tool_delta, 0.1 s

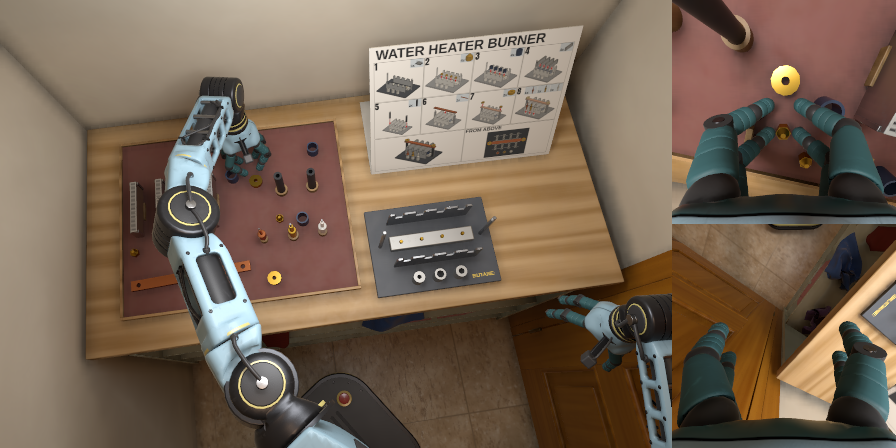R 462 942 88, 0 100 0, -68 0 73, 112, tips 19 -66 131, 19 66 131, -19 66 131, -19 -66 131. L -197 1049 478, 8 98 -19, -92 0 -39, 19, tips 19 18 131, 19 -18 131, -19 -18 131, -19 18 131. Base. Camera 1077, 0 95 30, 100 0 0

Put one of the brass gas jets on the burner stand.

R500500500 L500500501500500500490t500494498i500508498m500507498r500492498
